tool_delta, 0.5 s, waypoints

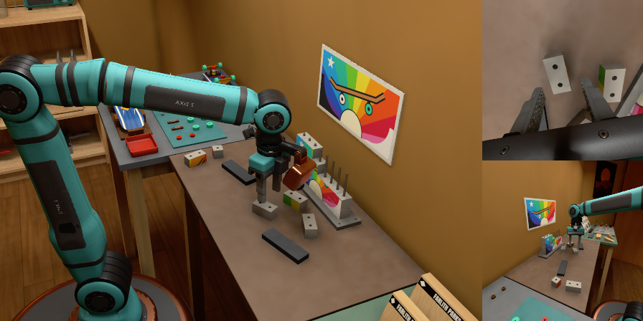R 67 731 1012, 0 100 0, 64 0 77, 50. Camera 801, 0 53 85, 100 0 0

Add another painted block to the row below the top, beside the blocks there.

R509495513500500500500
